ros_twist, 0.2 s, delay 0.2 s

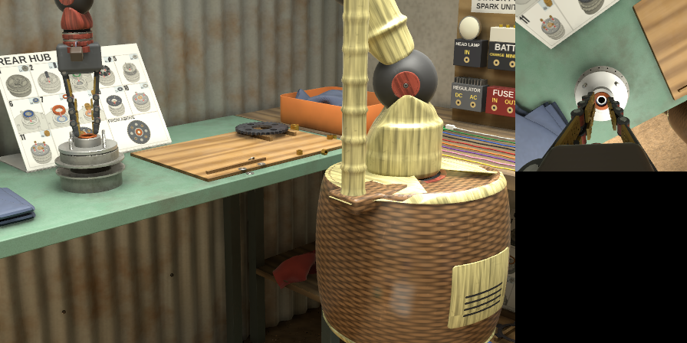R 514 495 976, -1 -1 -100, -38 -92 1, 26. Base. Camera -975 1071 1306, 79 -55 -27, -57 -82 -1

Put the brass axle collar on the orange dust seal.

twist: {linear: {x: 0.043, y: -0.230, z: 0.015}, angular: {x: 0.00, y: 0.00, z: -0.15}}
gripper: {position: 0.040}
cmd_vel: {linear: {x: 0.000, y: 0.000}, angular: {z: 0.00}}
